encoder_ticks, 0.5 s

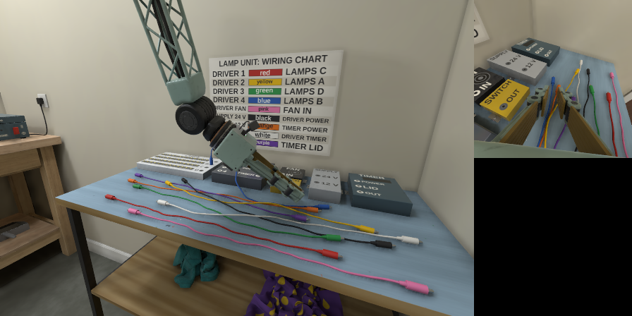R joints 26 53 109 -118 42 -21, 760 -582 892, 21 -76 -61, -96 -28 1, 23. Torso joints 145. Camera 185 -648 1155, 89 36 -29, 38 -92 0
2346,2647,3289,709,2524,1806,23,145

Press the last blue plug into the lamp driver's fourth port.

2383,2676,3221,698,2494,1772,23,145
